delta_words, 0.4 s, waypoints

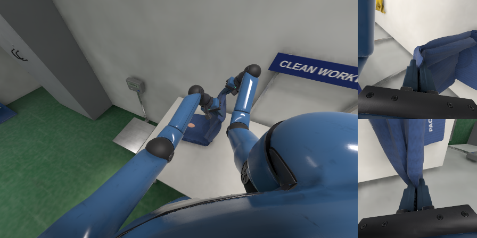R 305 550 656, -29 89 36, -90 -38 20, 9. L 237 552 468, 70 71 2, -69 67 28, 8. Base. Head -22 52. Camera 1756, 0 79 62, 100 0 0

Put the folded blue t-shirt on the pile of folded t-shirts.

R left 111 down 106 away 36 tipnear 12 ccw 1 tipright 7 close 4 L left 103 down 105 away 30 tipaway 6 ccw 3 tipleft 20 close 4 B500500500
